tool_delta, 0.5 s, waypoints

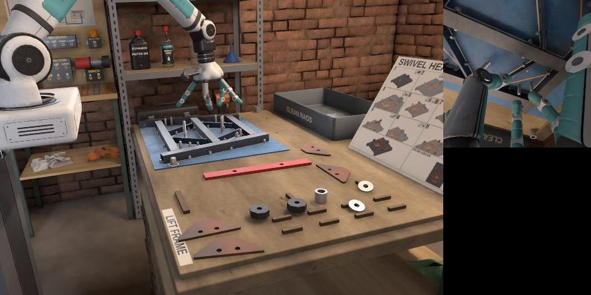R -44 292 1298, 8 100 0, 26 -2 97, 40, tips 0 -28 146, 113 -36 129, 16 23 147, -16 23 147, -109 -36 133. Base. Camera 394, -1 33 94, 100 4 0

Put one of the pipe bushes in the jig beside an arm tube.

R500499500t500500500i500500500m500501500r500500500l495499495 B500544500
